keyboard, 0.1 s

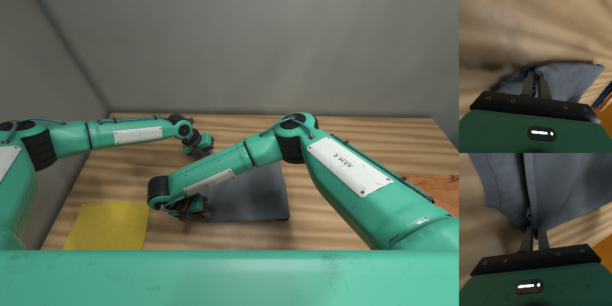R -81 678 224, 47 88 0, 88 -47 -1, 11. L -69 679 459, 47 88 -1, 88 -47 -1, 11. Base. Head 0 54. Camera 1509, 0 82 58, 100 0 0

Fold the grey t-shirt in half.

R> f1 j2 z5 L> f1 j2 z2
